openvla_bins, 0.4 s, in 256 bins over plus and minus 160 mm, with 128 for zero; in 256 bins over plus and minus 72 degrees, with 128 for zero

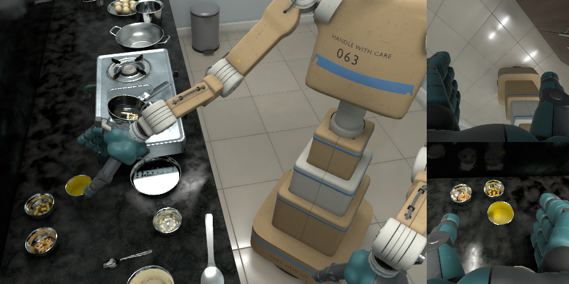R -350 68 1085, -78 51 37, -15 -72 67, 147, tips 0 -89 181, 43 84 184, 14 84 184, -14 84 184, -43 84 184. L 346 371 882, 1 68 73, -83 -40 38, 156, tips 0 97 180, 43 -93 183, 14 -93 183, -14 -93 183, -43 -93 183. Camera 1008, 0 -68 -73

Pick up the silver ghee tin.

102 160 164 127 128 128 189 128 137 127 128 116 128 128 116 128 128 116 128 128 116 128 128 128 128 128 128 128 255 128 128 128 128 128 128 128 128 128 128 128 128 128 128 128
